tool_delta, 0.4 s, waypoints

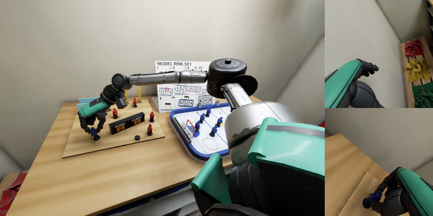R -231 363 341, -11 99 -5, -91 -12 -40, 3, tips 15 32 124, 16 57 125, 6 43 73, -10 40 64, -21 39 58. L -504 206 -245, 0 100 0, 71 0 -70, 96, tips 15 12 123, 21 -106 124, 4 -106 125, -13 -107 122, -28 -104 102. Base. Head -46 29. Camera 439, 6 56 83, 99 -10 0

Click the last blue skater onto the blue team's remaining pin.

R490432438500495542497t501513496i502490497m500500496r500500496l501500497 L500501500 B500500500 E501500
